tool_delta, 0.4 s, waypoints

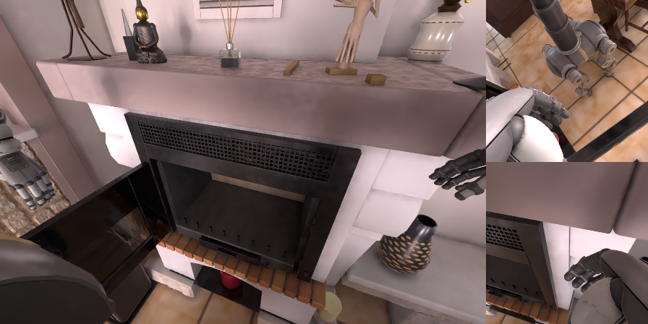R 358 221 255, -61 79 2, 40 29 87, 68, tips 13 -1 105, 18 79 105, 3 80 106, -11 80 102, -23 77 91. L -560 351 361, -37 93 6, -84 -36 41, 69, tips 13 2 105, 18 -80 106, 4 -80 105, -10 -81 102, -24 -81 89. Camera 1523, 0 56 83, 100 0 0

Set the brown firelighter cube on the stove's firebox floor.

R507498496500499499501t500500500i500500500m500500500r500500500l499503498 L490493485501498499498t500498500i500501500m500503501r500503500l500500500
